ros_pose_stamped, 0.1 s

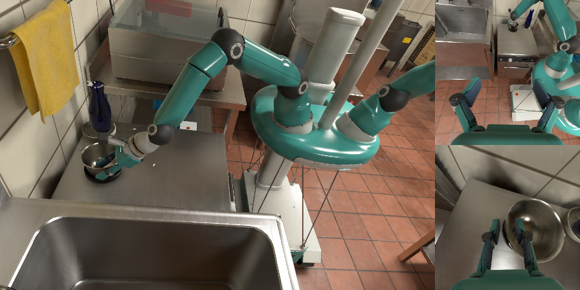R 336 -786 66, 3 -71 -70, -95 -24 21, 30. L 453 79 424, -11 -84 -54, -99 8 8, 96. Camera 898 -574 710, -74 15 -66, 4 98 17
right_pose: {position: {x: 0.3363, y: -0.7865, z: 0.0664}, orientation: {x: 0.753, y: -0.534, z: 0.234, w: 0.305}}
right_gripper: {position: 0.0303}
left_pose: {position: {x: 0.4526, y: 0.0793, z: 0.4241}, orientation: {x: 0.609, y: -0.631, z: 0.300, w: 0.376}}
left_gripper: {position: 0.0960}

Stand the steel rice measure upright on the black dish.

right_pose: {position: {x: 0.3363, y: -0.7865, z: 0.0665}, orientation: {x: 0.753, y: -0.534, z: 0.235, w: 0.305}}
left_pose: {position: {x: 0.4524, y: 0.0793, z: 0.4242}, orientation: {x: 0.609, y: -0.631, z: 0.300, w: 0.376}}
